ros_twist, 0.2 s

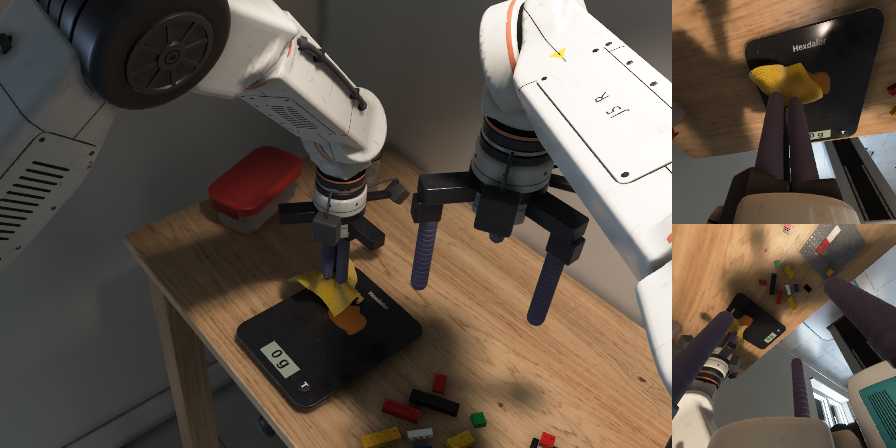R 592 25 282, 0 0 -100, 0 -100 0, 116. L 609 273 73, 0 0 -100, 0 -100 0, 9. Camera 161 -252 775, 48 57 -66, 78 -62 3

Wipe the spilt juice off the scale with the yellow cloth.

right_twist: {linear: {x: 0.000, y: 0.000, z: 0.000}, angular: {x: 0.00, y: 0.00, z: 0.00}}
right_gripper: {position: 0.116}
left_twist: {linear: {x: -0.024, y: -0.016, z: -0.111}, angular: {x: 0.00, y: 0.00, z: 0.00}}
left_gripper: {position: 0.004}
